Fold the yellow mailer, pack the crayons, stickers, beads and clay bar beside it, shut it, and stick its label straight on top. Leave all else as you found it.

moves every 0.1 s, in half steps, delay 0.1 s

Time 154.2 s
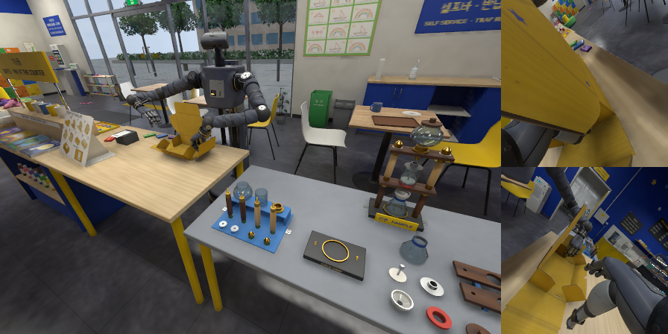C531 R334608584532593480578462450096t515491624i521602625m504602625r487603621l472601604e312579680 L411641554497600502588504452000t515462624i519450625m505449626r488454621l472451609e511586547

hold
Rt505503501i500503499m500501500
Rt533520501i501510497m500509499r500504500l500501499
Rt555551488i503525487m500520497r499515496l498505497
Rt551576468i505532479m500541484r497523491l494510493
Rt515584454i504527479m501536483r496532481l490517487
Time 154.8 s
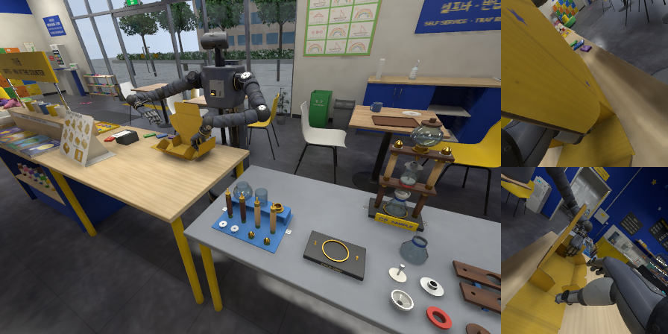C531 R334608584532593480578463450072t572540613i524627613m504627621r486618617l470604602e312579680 L411641554497600502588504452000t515462624i519450625m505449626r488454621l472451609e511586547

Rt484563461m501525482r496526481l490519483
Rt482531481i501507492
Rt486512494m500505494r499506494l497506492
Rt493504499l499503496
R506522495497502494500t495503499l500501498
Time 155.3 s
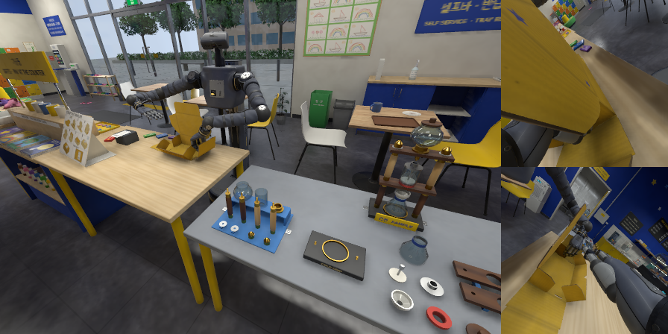C531 R334608584532593480578463450030t558603575i526643597m505653602r482645598l460622586e312579680 L411641554497600502588504452000t515462624i519450625m505449626r488454621l472451609e511586547

R515562483491502484500
R519590477484502477500t501500500 Lt500483494
R521596475482504475500t499500500
R519592477485504478500
R519584479488502481500t497501500e530556477
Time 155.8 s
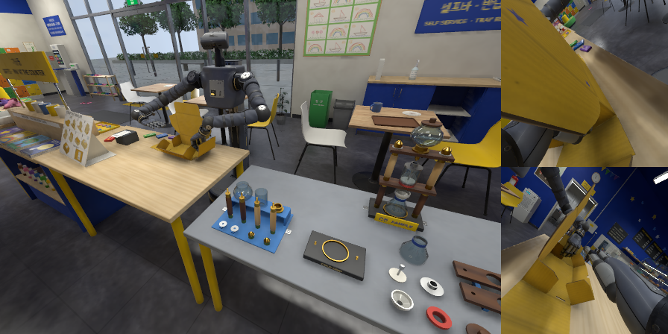C531 R340629578548581468567442454030t557603574i526643597m505653602r482645598l461623585e318594677 L411641554497600502588504452000t515462624i519450625m505449626r488454621l472451609e511586547

R513570485490502487500t500500501
R506550492495502494500t500500501
R501536499t502499500
R500532500500500500500
R501532501t500500499
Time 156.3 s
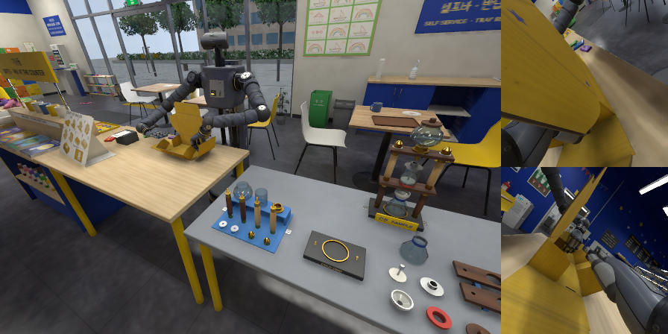C531 R342643576553576463562435456030t556603575i526643597m505653602r482645598l461623585e323602673 L411641554497600502588504452000t515462624i519450625m505449626r488454621l472451609e511586547

R504528504
R505522509
R508518514
R511514517
R511514520m500500501
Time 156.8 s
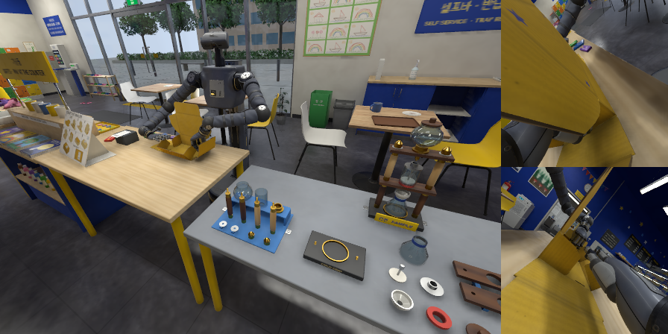C531 R344648579553576463562435456030t556604574i526643597m505654601r482647595l461623585e325605675 L411641554496600502588504452000t515462624i519450625m505449626r488454621l472451609e511586547

R511514520r500497503
R512516519r500496504
R511516517m499500499r500496505e498496516
R509516519m499500500r500497504
R509518519
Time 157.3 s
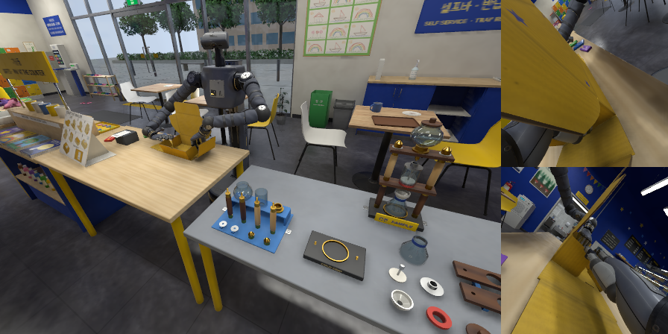C531 R347651585553576462563435457030t556604574i526643597m505654601r483649593l461623585e325604680 L411641554496600502588504452000t515462624i519450625m505449626r488454621l472451609e510586547

R511520517m500499501r499495506
R508518514r498494507
R507514510
R503512506r497494507
Ri503498502r497494507
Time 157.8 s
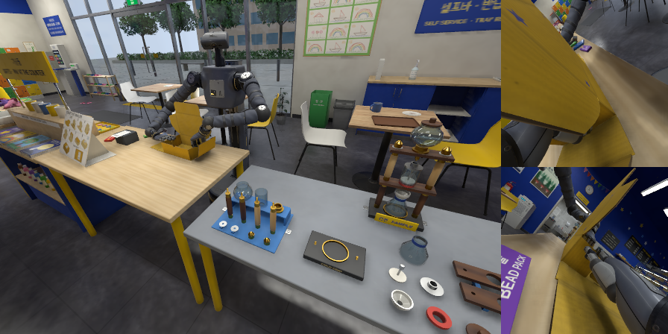C531 R349653588553576462562435457031t556604574i523645595m504653602r484648594l461623585e326605683 L411641554496600502588504452000t515462624i519450625m505449626r488454621l472451609e510586547

R501510501i504498503r496494508
Ri505498503r496493508
R501510501r496491510
Ri506497504r495490511
hold
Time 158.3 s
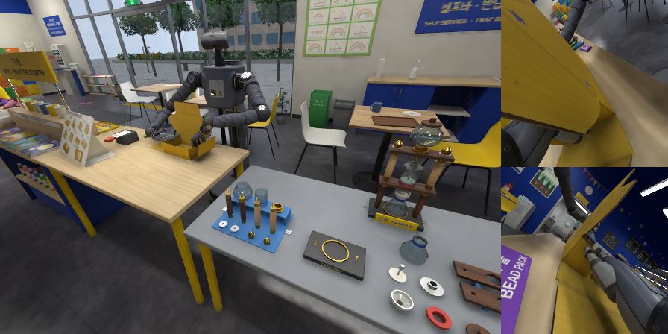C531 R349653588554575462562434457031t556604574i524646594m504653602r484647596l461623585e326605683 L411641554496600502588504452000t515462624i519450625m505449626r488454621l472451609e510586547

Ri507495505r495491510 Lt501487495i501509496m500505497
Rr494491509 L500504500t500495499i500503499m500502499
Ri508495505r494490510 L501502499t500501500i499499500m500499500r500499500l500499500
Lt500502500i499498500m500498500r500497500l500497500
Rr493491509 Lt500503500i499496500m500496500r500496500l500496500
Rr493491509 L499500499t500504500i499495500m500495500r500495500l500495500
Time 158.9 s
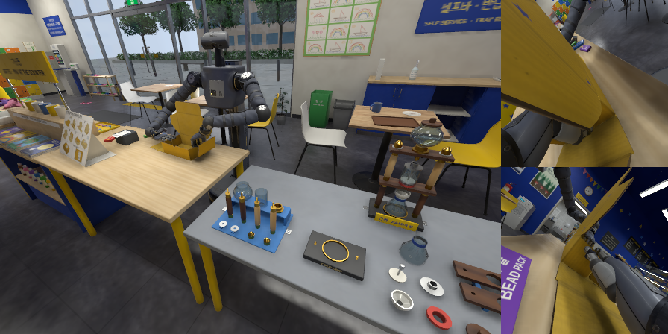C531 R349653588554575462562434457030t556604574i527645595m504653602r483645597l461623585e326605683 L412641554497600502588504452003t515465624i519447626m504446625r488451621l472448609e511586547

L499492499t500511500i500485500m500488500r500486500l500485500
Ri505495506 L499472499t500518500i501480500m500485499r500476501l500480501
Rr494491509 L500454500t500521500i502479500m500483500r500474501l500477500
Ri504494507 L500446500t500513500i502485500m500486500l500485500
Ri504493508 L499446499t500505500m500489500r500491500l501490499
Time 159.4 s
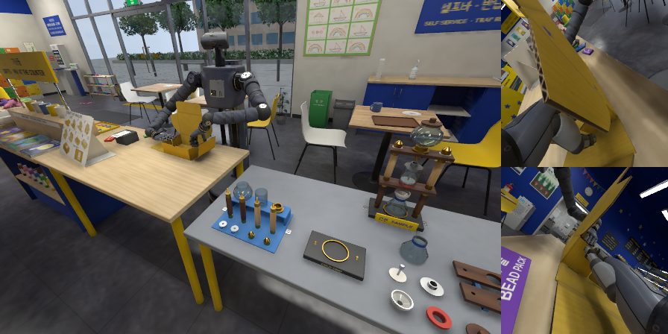C531 R349653588554575462562434458031t556604574i528646594m504653602r483645597l461623585e326605683 L412632554496600502588504452049t515487624i520421626m504425625r488422622l472421610e511583546

L504446493
Ri503493508r494491508 L515450486503502503500
Ri503492508 L541460467507504510500l500499500
L568472447511504514500
Ri503493507 L583486436511504517500e574488529
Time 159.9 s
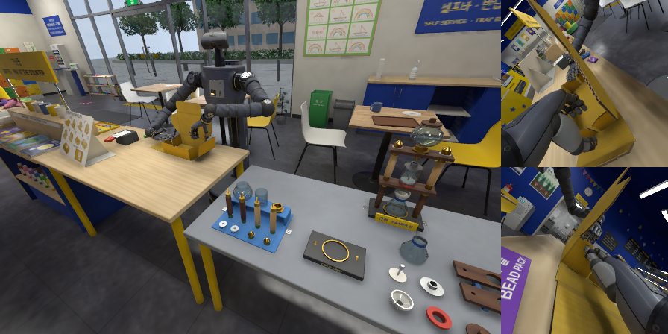C531 R349652588554575461562433458030t556604574i528643596m504653602r482644598l461623585e326605683 L421620547490599506586512450054t515487624i521418626m504419625r488419622l473416609e521578548

Ri503494507r494491508 L583494433512504519500e567490530
Ri503494507 L581496435512506519500
Ri503494507 L578498437512506519500
Rr495493507 L562512450515504522500
Ri503494506 L541532467518502525500
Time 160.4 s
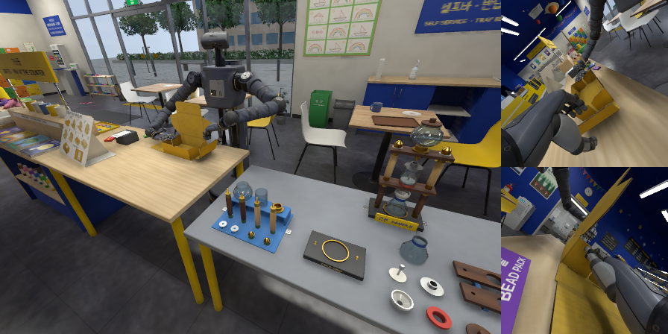C531 R349652588554575461562433458030t556604574i527644596m504653602r482644598l461623585e326605683 L442619531471594518579535449054t515487624i521418626m504419625r488419622l473416609e534578555

L513548485518502527500
Rr495492508 L490554501519502529500
Ri504494506r495492508 L474550513516500523500
L465540519512500519500e479534504
L463528522510500513500
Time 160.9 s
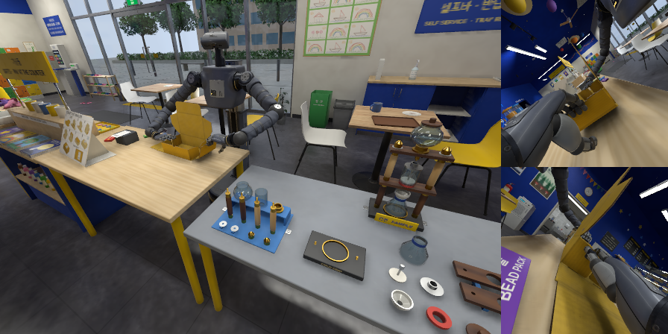C531 R349652588554575461562434458030t556604574i527643597m504653602r482645597l461623585e326605683 L439631533449580533567560456054t515487624i521418626m504419625r488419622l473416609e530589557

L461518523505500509500
Ri503494507r496492508 L460514524504500507500
L461514523507500507500
L461514523507500507500
Ri504493507 L461516523504500507500
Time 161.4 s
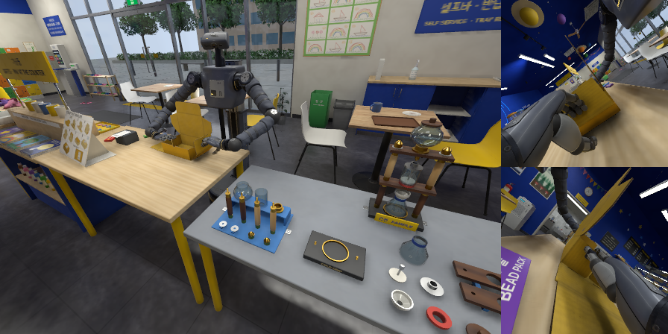C531 R349652588554575462562434458030t556604574i526644597m504653602r482645597l461623585e326605683 L428635540443573537562568460054t515487624i521419626m504419625r488419622l473416609e525596558

L461516526504500507500
L462516524504500507500i500501500e478532515
L476516515503500503500
L490516507
Ri505495505 Li500504500m500506501
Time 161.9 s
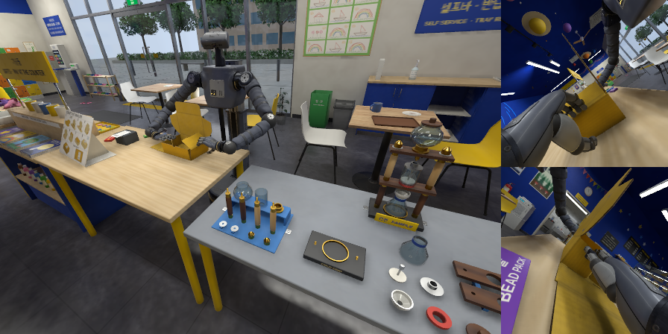C531 R349652588554575462561434457029t556604574i526643598m504653602r482645597l461623585e326605683 L421636544438568539557573463057t515487624i521418626m504412625r488419622l473416609e521602561

Rr496492508 Li500502500m500509501
Li501500500m500509501
Ri505495505 Li500499500m500510500
Rr497492508 Lm500511499
L497508500t500497500i500503500m500504499r500503500l500503500
L493494507503500500500t501495500m500503500r500504500l500504500
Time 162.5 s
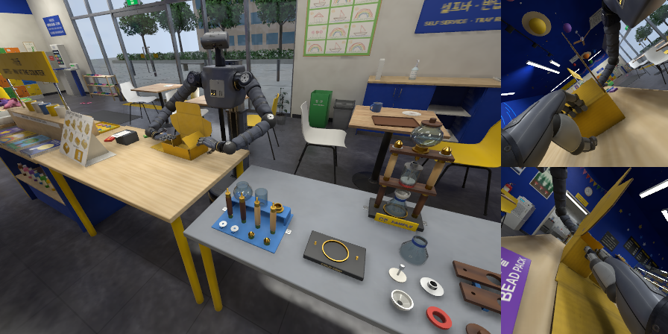C531 R349653588554575462562434457030t556604574i527643597m504653602r482645597l461623585e326605683 L421636544438568539557573463056t515487624i521419626m504415626r488419622l473416609e521602561

L487480515504500504500t501493500i500504500m500502500r500503500e504510510
L481474523t501492499i500504499m500502500r499500500l500501500e502514511
L474478528500500497500t500502500i500499500m500504500r500499500l500499500e501506507
L469486529496500493500i500498500
Rr495492508 L467494529493500490500m500503500
